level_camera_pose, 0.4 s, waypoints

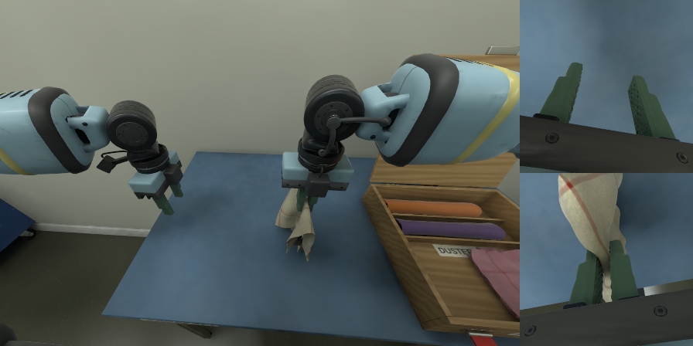R 96 299 230, 0 100 0, 100 0 -8, 9. L -221 350 281, 0 100 -1, 8 1 100, 46. Base. Head 5 42. Camera 449, 0 67 74, 100 0 0
R524575307500600500600500492009 L445587320500600499508501600046 B500500500 E500500

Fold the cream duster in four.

R524575307500600500600500493005
